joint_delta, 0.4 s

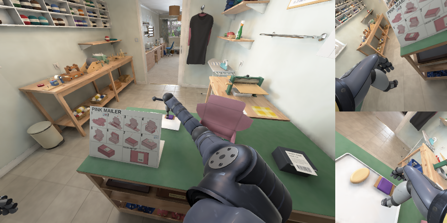R joints 36 42 -4 65 11 -79 45, 589 -613 67, -1 1 -100, 50 -87 -1, 78, tips 15 0 125, 22 93 126, 4 93 125, -13 94 122, -28 95 107. L joints 44 60 -41 125 61 -65 21, 497 190 181, 11 -8 -99, -82 56 -14, 33, tips 15 -23 125, 21 -71 125, 4 -71 125, -13 -71 121, -27 -74 109. Torso joints 736. Base. Head -48 36. Camera 110 -65 613, 54 -60 -59, -74 -67 0

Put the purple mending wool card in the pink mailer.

R504489494468489533504501i500500500m500500500r500501500l500500500 L501499499498501500499501t500500500i500501500m500500500r500501500l500501500 B500500500
